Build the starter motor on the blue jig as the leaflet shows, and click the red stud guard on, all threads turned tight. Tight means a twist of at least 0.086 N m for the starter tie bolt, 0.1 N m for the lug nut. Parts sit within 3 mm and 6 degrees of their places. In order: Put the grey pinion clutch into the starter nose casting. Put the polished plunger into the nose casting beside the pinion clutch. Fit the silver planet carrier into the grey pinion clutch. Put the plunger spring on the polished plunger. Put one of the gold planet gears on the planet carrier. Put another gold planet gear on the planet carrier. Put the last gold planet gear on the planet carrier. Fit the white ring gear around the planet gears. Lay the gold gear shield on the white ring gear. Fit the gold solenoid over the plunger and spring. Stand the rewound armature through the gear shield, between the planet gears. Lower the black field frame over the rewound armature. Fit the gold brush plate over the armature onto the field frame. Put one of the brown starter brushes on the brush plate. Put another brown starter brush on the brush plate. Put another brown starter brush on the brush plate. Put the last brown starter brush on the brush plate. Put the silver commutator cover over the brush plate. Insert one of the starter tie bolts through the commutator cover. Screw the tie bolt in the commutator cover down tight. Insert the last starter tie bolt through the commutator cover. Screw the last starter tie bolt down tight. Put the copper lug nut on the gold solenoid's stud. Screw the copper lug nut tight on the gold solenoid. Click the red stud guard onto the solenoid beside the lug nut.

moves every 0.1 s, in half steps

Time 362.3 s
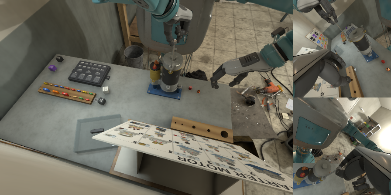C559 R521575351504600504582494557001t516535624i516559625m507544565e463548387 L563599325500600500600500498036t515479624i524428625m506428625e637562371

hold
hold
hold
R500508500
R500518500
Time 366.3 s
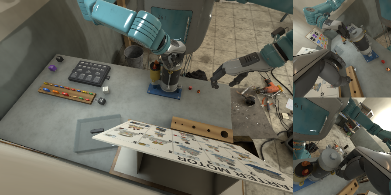C559 R521602351503600504596496529001t515535624i516558625m507544566e448561388 L563599325500600500600500498036t515479624i524428625m506428625e637562371

R497500499500596500500t501507498i501493498m500501499
R497500499500596500500t501508498i501492498m500501498e444436540
R498500501500590500500t501508497i501491497e471408540 Le500500500
R498500501499584498500t501509497i501491497m500500498
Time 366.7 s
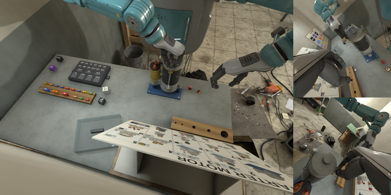C559 R521602351504600501593497463001t516535624i516558625m507545564e436548396 L563599325500600500600500498036t515479624i524428625m506428625e637562371

R498500501499578498500e523390536
R499498503499572498500
R499500503502572499500e548426520
R501500502502580499500e542464503
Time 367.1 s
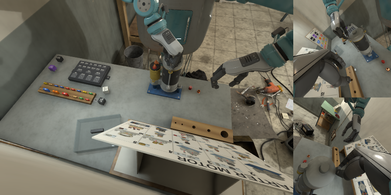C559 R520602351504600498567496426001t515535624i516558625m507545563e443528402 L563599325500600500600500498036t515479624i524428625m506428625e637562370

R500500500500586500500
R500498500498578501500
R501500502498564501500t503507498i501493497
R503500501499538498500t501503499i500497499
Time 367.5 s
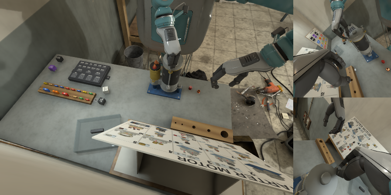C559 R520602351502600496513496401000t514536624i516557625m507545563e453524401 L563599325500600500600500498036t515479624i524428625m506428625e637562371

Rt500499500i500501500
Rt501498500i500502500
Rt501498500i500503500
Rt501498500
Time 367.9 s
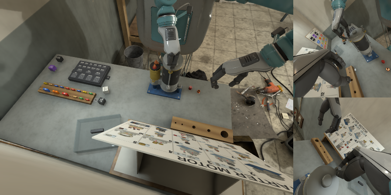C559 R520602351503600496507495400003t513534624i516559625m507545563e454524401 L563599325500600500600500498036t515479624i524428625m506428625e637562371

Rt501496500i499504500
Rt501496500
Rt501496500
hold
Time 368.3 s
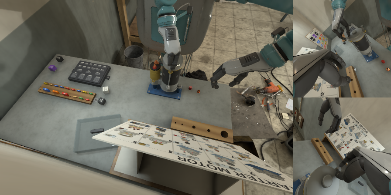C559 R521602351503600496507495400009t514530624i515563625m507545563e454524401 L563599325500600500600500498036t515479624i524428625m506428625e637562371

R500500500501498502500t502499500i500501500m499499511
R502500499504480503500t501504500i500497500m499499510
R504500500505456506500t501508499i501493498m500500505
R503500501504434504500t501510498i502491497m500500497
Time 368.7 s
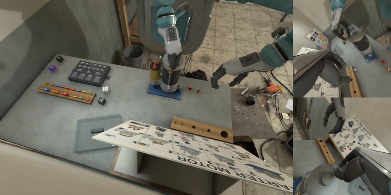C559 R521602351502600498517497401007t515531624i515562625m506543572e452525400 L563599325500600500600500498036t515479624i524428625m506428625e637562371

R500500500501420502500t500497501i500503501m500500502e442534500
R497498499500416500500i499506502
R499498498500418500500t499494502i498507502m500500505
R499500498499420498500t499497500i499502500
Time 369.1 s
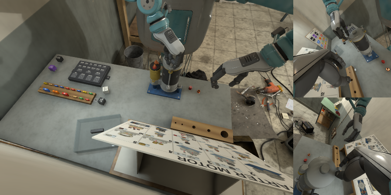C559 R521601352501600500571499429009t515530624i515564626m506543573e441534400 L563599325500600500600500498036t515479624i524428625m506428625e637562371

R499502498499418498500t500499500
R497502499500414500500t500501500
R500500500500410500500t500501500
R502500499500402500500
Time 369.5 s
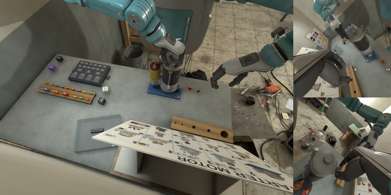C559 R521601351501600501598499482009t515529625i515564625m506543575e438552394 L563599325500600500600500498036t515479624i524428625m506428625e637562371

R502502499500396500500
R500502500500392500500e589532464
R500500500500400500500
R502498499498418501500
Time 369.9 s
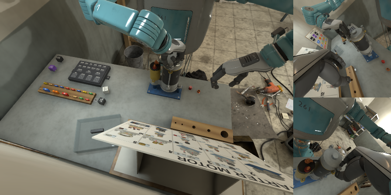C559 R521601351502600502585497552009t515530624i515564625m506543575e454561386 L563599325500600500600500498036t515479624i524428625m506428625e637562371

R503500501498442501500
R500502500498470501500
hold
hold
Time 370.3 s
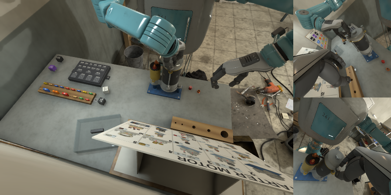C559 R521602351502600502569497573009t515530624i515564625m506543575e464562384 L563599325500600500600500498036t515479624i524428625m506428625e637562371

hold
R500498500t500502500i500499500
R501498502498504501500t500505500i500496500
R501500502498512501500
R500500500500522500500t500505500i501495500
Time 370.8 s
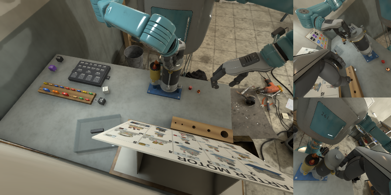C559 R521601351501600501571498570004t515533624i515562625m506543575e462561385 L563599325500600500600500498036t515479624i524428625m506428625e637562371

R500500500500546500500t500505500i501495500e446496509
R498500501500570500500t500500499i500497500
R498500501500594500500t500504499i500497499m500500499e402478532
R498500501500606500500t502508497i501493497m500500497
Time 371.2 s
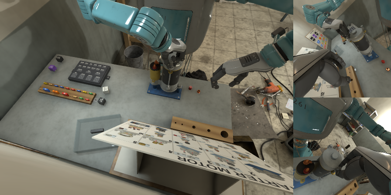C559 R521601351501600500595499531002t514534624i516559626m506543575e447560388 L563599325500600500600500498036t515479624i524428625m506428625e637562371

R498500501499606498500t502512496i501490496e424448541
R501500502499600498500t502510497m500500497e451418541
R501498502499592498500i501491497m500500497
R501498502499584498500m500500497
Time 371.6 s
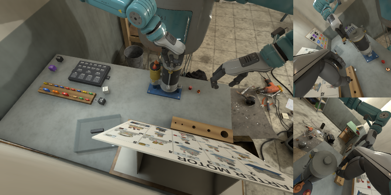C559 R521602351500600499592499461000t514536624i516558625m506544571e437544397 L563599325500600500600500498036t515479624i524428625m506428625e637562370

R500498500501578497500t503510497m500500497e533402530
R500498500501576497500m500500497
R501498502500576500500t503508498i501493498m500500497e550436515
R503498501500578500500t502504499i500497499m500500497e540472500
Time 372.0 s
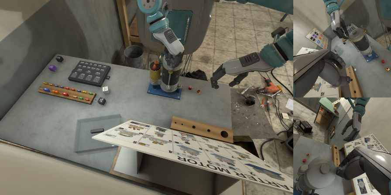C559 R521602352500600499559499419000t514536624i516559625m507544567e445527402 L563599325500600500600500498036t515479624i524428625m506428625e637562371

R502498499499580498500t502504499i500495499
R502500499499582498500t502505499i501495499m500501499
R502498499500546500500t501502499i500498499
R502498499500490500500t500501500i500501500m500500501
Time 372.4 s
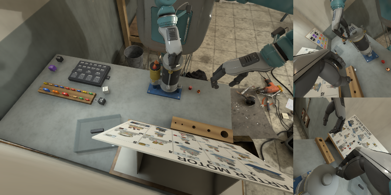C559 R521601352500600498515498401001t514535624i516559625m507544565e454524401 L563599325500600500600500498036t515479624i524428625m506428625e637562371

R500500500502446499500t500499500
R498500501502422499500t500499500i500502500e438532502
R499500498500416500500t500498500i500503500
R499500498499418498500t500497500i500503500
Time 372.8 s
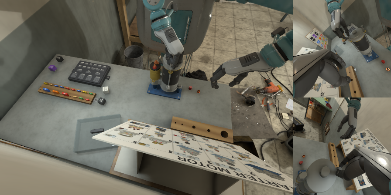C559 R521601352501600499552499414004t514534624i516561625m507544566e443530401 L563599325500600500600500498036t515479624i524428625m506428625e637562371

R502500499499422498500e451590478
R499500498500420500500t500498500m500500501e459624467 Le500502500
R497502499498412501500m500499503e483642462
R497502499498406501500t501499500m500499505
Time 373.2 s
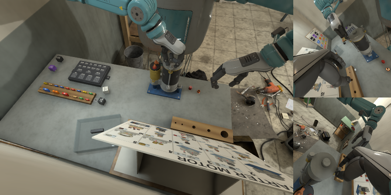C559 R521601351502600500590499456007t514531624i516563626m507544567e435552395 L563599325500600500600500498036t515479624i524428625m506428625e637562371

R500502500500400500500t501499500m500500505
R502500499500394500500m500500505
R502502499500392500500m500500502
R500500500497398499500t500501500i499499500m499500502
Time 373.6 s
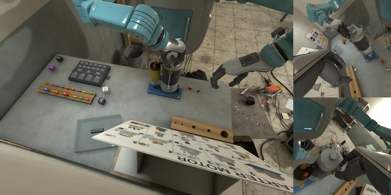C559 R521601351502600502594498535008t515530624i516564626m507543573e449565388 L563599325500600500600500498036t515479624i524428625m506428625e637562370

R500500500498416501500i500499500e592492478
R500500500498438501500i500499500
R500500500499468503500
Re516490496
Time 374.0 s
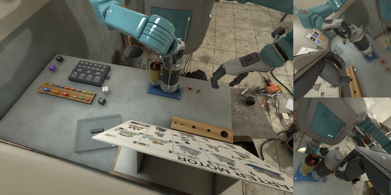C559 R521601352502600502569497572007t515531624i516563626m506543574e463564384 L563599325500600500600500498036t515479624i524428625m506428625e637562370

R499500498
R499500498498500501500
hold
Rt500501500i500498500
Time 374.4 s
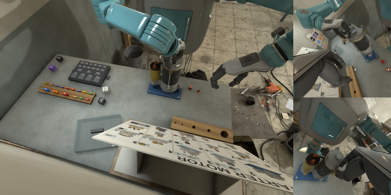C559 R521601351501600501568498573007t515531624i516563626m506543574e463563384 L563599325500600500600500498036t515479624i524428625m506428625e637562370

R500500500500502500500t500505500i500494500
R500502500500504500500e494492501
R500502500500510500500t500505500i501494500
R500500500500516500500t500501499i500497499
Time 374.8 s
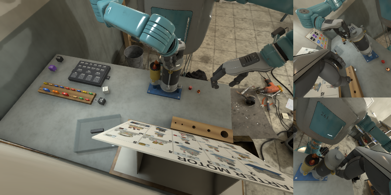C559 R521601352501600501572498570001t515535625i516559626m506543574e462562385 L563599325500600500600500498036t515479624i524428625m506428625e637562370

R500500500500536500500t500504498i501493497m500500499
R497502499500564500500t501509497i502490496m501500497
R497500499500588500500t502511497i502489497e404488528
R497500499500606500500t502510497m500500497
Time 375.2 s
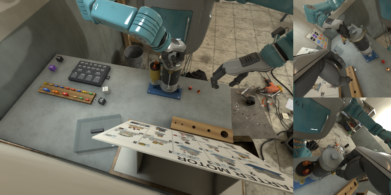C559 R521601351501600501593499537000t515536624i516558626m507543572e449561388 L563599325500600500600500498036t515479624i524428625m506428625e637562371

R498500501500608500500i501489496m500500497
R498500501499602498500m500500497e436440541
R498500501499596498500m500500497
R498500501499588498500
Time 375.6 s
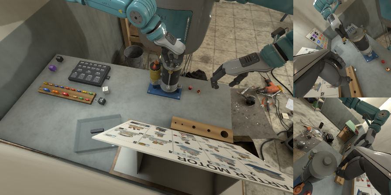C559 R521602352501600499591499458000t515536624i516558625m506544568e436549395 L563599325500600500600500498036t515479624i524428625m506428625e637562370

R500500500499582498500m500500497e514410527
R500500500500582500500
R499500503500582500500e531456504
R499500503500584500500m500500497e533488490
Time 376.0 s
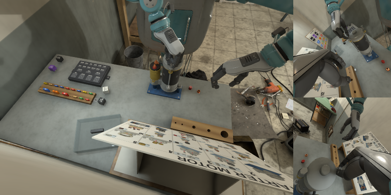C559 R521602352501600499559499419000t515536624i516558625m507544566e441535399 L563599325500600500600500498036t515479624i524428625m506428625e637562371

R500500500500586500500
R500498500500582500500t502508498i501491497
R501498502498540501500t501503499i501496499m500500501
R500500500498484501500t499500500i500501500m500500502e493500504
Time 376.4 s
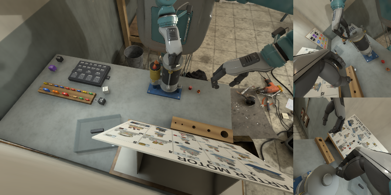C559 R521601352500600498516498401001t514535624i516558626m507544564e449532397 L563599325500600500600500498036t515479624i524428625m506428625e637562371

R498500501500440500500t500499500i500501500
R498500501502416499500t500499500i500502500
R500500500502408499500t500498500i500502500
R499500498500412500500t500496500i500502500
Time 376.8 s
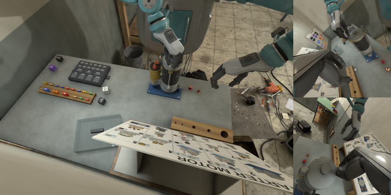C559 R521601352501600500567499426004t514533624i516562626m507544565e439538398 L563599325500600500600500498036t515479624i524428625m506428625e637562370

R501498497497416499500i499502499e471572488
R501500497497414499500t500499500e485608474
R499502498500408500500t501499500m500500504e505612470
R497502499500402500500i500501500m500500505
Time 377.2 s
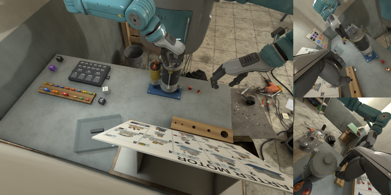C559 R521601351502600500598498479007t515531624i515563625m507543567e436557394 L563599325500600500600500498036t515479624i524428625m506428625e637562371

R500500500500396500500m500500503
R501502502498394501500m500500502
R502500499498394501500m499500505
R502500499498406501500t500502500i500498500
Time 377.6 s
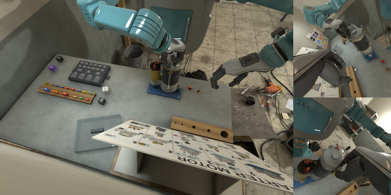C559 R521601351502600501586497551008t515531624i515564625m506543572e451566387 L563599325500600500600500498036t515479624i524428625m506428625e637562371

R503500501500424500500t500499500i500501500e586486483
R500500500498454501500t500501500i500499500
R499498498499480503500t500505499i500495499m500500499
Rt501509498i501491498m500500497
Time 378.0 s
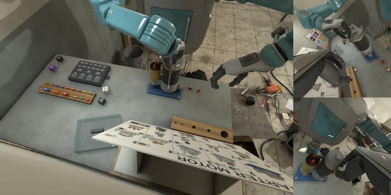C559 R521601352502600502568497573003t515533624i516561625m506543573e463564384 L563599325500600500600500498036t515479624i524428625m506428625e637562370

R500500500t500499500i500501500m500500499
Rt500496501m500500502
Rt500499501i500501501m500500502
R499500498498502501500t500505499i500495499m500500499e493492504
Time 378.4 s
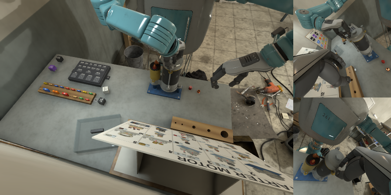C559 R521601352501600502568498573006t515532624i516562625m506543574e464564384 L563599325500600500600500498036t515479624i524428625m506428625e637562370

R499500498498506501500t500500501i500501500m500500499e488490504
R500500500500512500500t500504500i500497500m500500501e482494505
R500500500500526500500t500499500i500500501m500500501
R500502500500550500500t500505498i500495499m500500499
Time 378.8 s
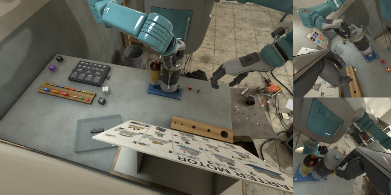C559 R521601351501600501578499563002t515534624i516560626m506543574e460562385 L563599325500600500600500498036t515479624i524428625m506428625e637562371

R498502501500576500500t500509497i501491497m500500497e411498523
R498500501500598500500t501510497m500500497
R498500501499608498500m500500497
R498498501499606498500i501491497m500500497e422450542
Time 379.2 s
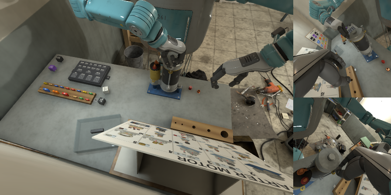C559 R521602351501600500600499499000t515536624i516559625m506544570e442560391 L563599325500600500600500498036t515479624i524428625m506428625e637562371

R498498501499598498500m500500497
R500498500499592498500m500500497
R500498500499586498500
R501498502501584497500m500500497
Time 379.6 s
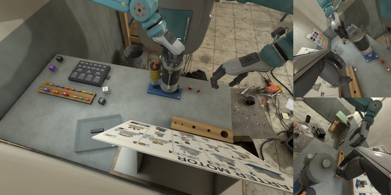C559 R521602352501600499579498439000t515536624i516559625m506544567e436546397 L563599325500600500600500498036t515479624i524428625m506428625e637562371

R501500502502584499500e530448505
R501500502500588500500m500500497e532476493
R500498500500588500500
R500498500500588500500
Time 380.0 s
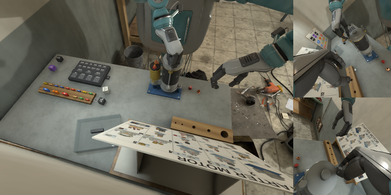C559 R521602352501600499530499405000t515536624i516559625m506544564e442538396 L563599325500600500600500498036t515479624i524428625m506428625e637562370

R500498500500556500500t501504499i501496499
R500498500500502500500t499500500i500501500m500500501
R500500500500450500500t500499500
R500500500500418500500t500499500i499502500e444528513
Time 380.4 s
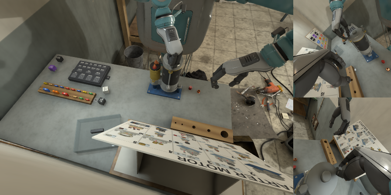C559 R521601352500600499529499404002t514535624i516560625m506544565e444538396 L563599325500600500600500498036t515479624i524428625m506428625e637562370

R500500500500406500500t500498500
R499500498500408500500t500498500i500502500
R499500498499412498500t500498500
R499500498499412498500e486590482
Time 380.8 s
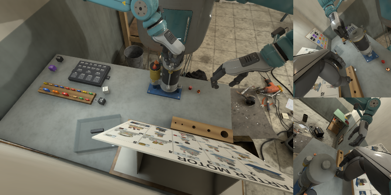C559 R521601352502600499585498448005t514533624i516562625m506544565e435547397 L563599325500600500600500498036t515479624i524428625m506428625e637562371

R499500498500410500500t501498500m500500502
R497502499500404500500m500499505
R500500500500396500500t501498500i500501500m500500504
R500502500500392500500
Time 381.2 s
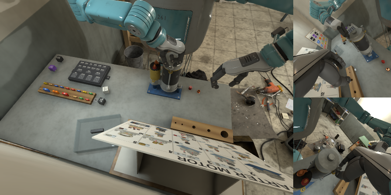C559 R521601352502600501599498514007t515531624i516563625m506543569e441563391 L563599325500600500600500498036t515479624i524428625m506428625e637562370

R502500499498392501500i499500500m500500505
R503500501498404501500t500502500i500497499
R503500501498424501500t500506499i500493498m500500502e587486481
R500500500498452501500t500501500i500498500m500500501
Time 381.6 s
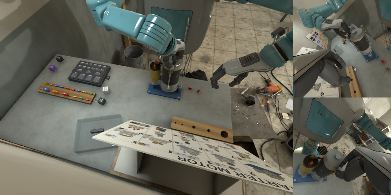C559 R521601352502600502572497569003t515533624i516560624m506543573e460565385 L563599325500600500600500498036t515479624i524428625m506428625e637562370

R499500498498478501500t500503499i500497499m500500499
Rt500497501i500503501m500500501
R500500500
hold
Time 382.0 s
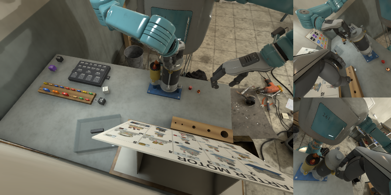C559 R521601352502600502568498573006t515531624i516562625m506543574e463564384 L563599325500600500600500498036t515479624i524428625m506428625e637562370

Rt500502500i500498500
R500500500500502500500t500505500i500496500e496490502
R500500500500504500500t500505500i500496500e496486500
R500500500500512500500t500505500i500496500
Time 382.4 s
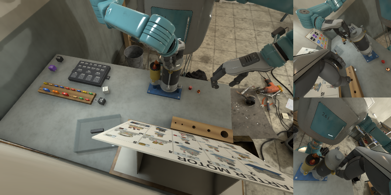C559 R521601352502600501570498571001t515535625i516559626m506543574e462563384 L563599325500600500600500498036t515479624i524428625m506428625e637562371

R500500500500524500500t500501500i500499500
R498500501500548500500t501505498i501495498
R498502501501574502500t501509497i502491497m500500497
R497500499500596500500t501510496i501490496e402484532
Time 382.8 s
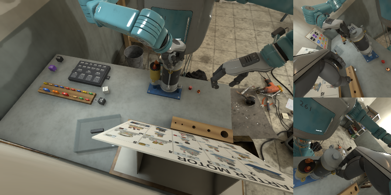C559 R521602352501600501592499538000t515536624i516558625m506543572e452563387 L563599325500600500600500498036t515479624i524428625m506428625e637562370

R498500501500606500500i501490497m500500497
R498500501499606498500m500500497
R500500500499600498500m500500497e447436538
R500498500499592498500t502509498m500500497
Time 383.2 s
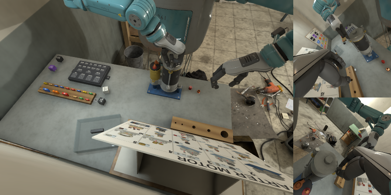C559 R521602352501600499597499475000t515536624i516558625m507544569e436554394 L563599325500600500600500498036t515479624i524428625m506428625e637562371

R498498501500588500500
R498500501500584500500m500500497
R498500501500584500500e526448507
R500500500500586500500e531482491
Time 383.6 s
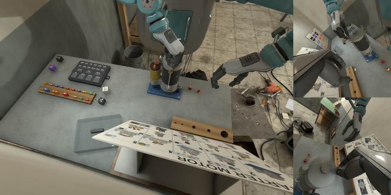C559 R521602352501600499559499419000t515537624i516559626m507544566e438539398 L563599325500600500600500498036t515479624i524428625m506428625e637562370

R500500500500588500500m500500497
R500500500498588501500
R500500500498562501500t501505498i501494498m500500499
R500500500498508501500t500501500i500499500m500500502
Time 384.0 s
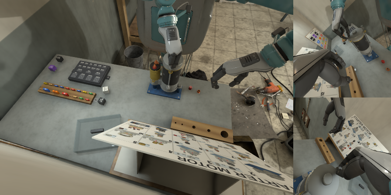C559 R521602352501600498514498401000t515536624i516559626m507544564e447536395 L563599325500600500600500498036t515479624i524428625m506428625e637562371

R497500499501454502500t500499500i500501500
R497500499501420502500t500499500i500502500e444528513
R499500498500406500500t500498500i500502500
R499500498499408498500t500497500i500502500
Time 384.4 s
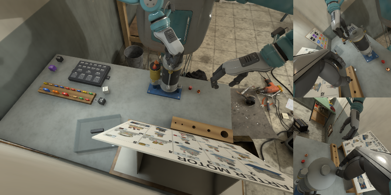C559 R521602352501600500564499423003t515534624i515562626m507544566e438542397 L563599325500600500600500498036t515479624i524428625m506428625e637562370

R499500498499412498500t500495500i500503500
R499500498497412499500e486580485
R499500498498408501500i500501500m500499503e509596473
R499502498500404500500m500498504
